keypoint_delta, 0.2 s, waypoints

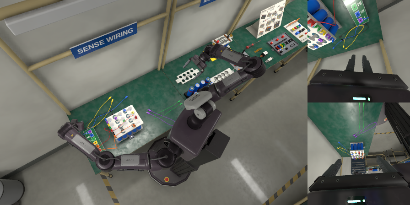R 340 1115 773, -55 74 -38, 57 0 -82, 110. L -436 1255 414, -1 83 56, -100 0 -1, 21. Base. Camera 1560, 6 91 42, 100 -7 0

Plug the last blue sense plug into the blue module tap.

R501500500500500500500500500 L501499500500500500500500500 B486511432
